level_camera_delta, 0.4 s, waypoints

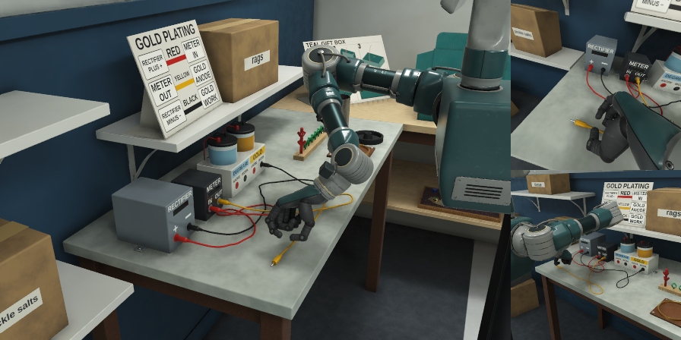R 60 576 924, -22 89 -39, -87 0 49, 8, tips 17 31 106, 18 64 108, 7 43 74, -10 40 66, -21 39 59. Base. Camera 614, 0 40 92, 100 1 0

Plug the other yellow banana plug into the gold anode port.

R480538477500501500499t499500500i500500500m500500500r500500500l499500499 B500500500
